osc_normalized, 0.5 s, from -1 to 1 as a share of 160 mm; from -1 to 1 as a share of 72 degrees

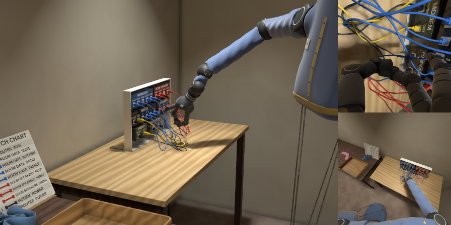R 643 -773 952, 50 -27 -83, 73 -39 56, 22, tips 0 -15 159, 15 86 180, -15 -26 155. Base. Camera 764 1570 1573, -4 -97 -23, -100 4 0

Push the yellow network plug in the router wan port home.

[0.023, -0.006, -0.021, 0.000, 0.000, 0.000, 0.42, 0.000, 0.000, 0.000, 0.000, 0.024, -0.010, 0.000, 0.000, 0.000, 0.000, 0.000, 0.000]
